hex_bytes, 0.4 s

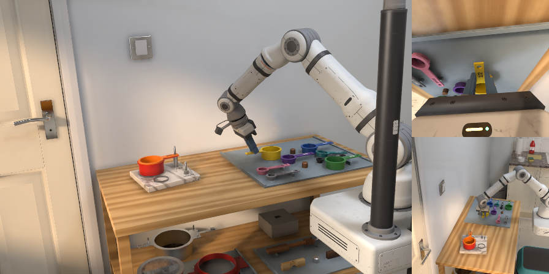R 157 515 1596, 40 90 14, -33 0 94, 19. Base. Camera 571, -2 27 96, 100 6 0

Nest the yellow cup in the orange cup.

77981550B7317F9643E61800800800
